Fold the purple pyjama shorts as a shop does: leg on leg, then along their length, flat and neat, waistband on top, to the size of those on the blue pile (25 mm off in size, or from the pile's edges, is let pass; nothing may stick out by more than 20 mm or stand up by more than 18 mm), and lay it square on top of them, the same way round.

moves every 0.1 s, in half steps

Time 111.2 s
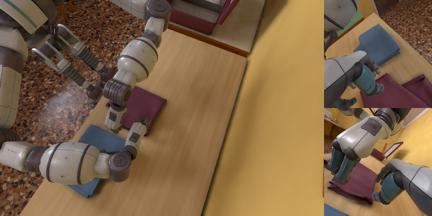C566 R482699306516591537537460583034t522531653i530585655m506585654e359648277 L455699321514594531538465586034t522469653i530414654m506415654e500635431

L500496500
hold
hold
hold
R499496497t500496500i500504500m500504500 L504496510497500501500t500505500i500496500m500495500
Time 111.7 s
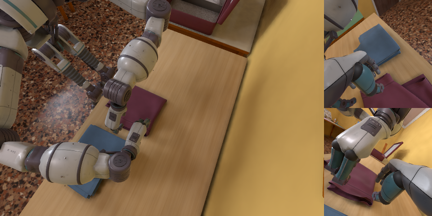C566 R482699306516591537537460583034t522531653i530585655m506585654e359648277 L455699321514594532538465586034t522469653i530414654m506415654e500634430

R496492494497500501500t500493500i500508500m500507500 L508494523495500502500t500508500i500493500m500492500
R496488494495500502500t500493500m500507500 L514490539492500503500
R495488496495500502500 L516490550491500505500
R496490494495500502500 L524488562491500505500e536504578
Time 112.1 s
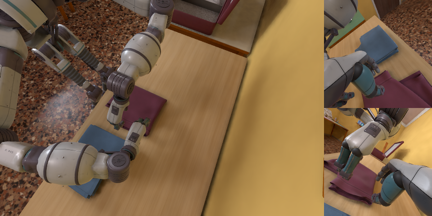C566 R482697305516592535538462584048t521524653i530592655m506593654e359646277 L457697327512595527539470587049t521476653i530408654m506407654e504636439

R496490494497500503500 L529488571489500506500e537508592
R496490494497500503500 L532488572486500507500e536510600
R493490495495500502500 L536494574488500508500
R487492501495500502500 L538496570488500508500
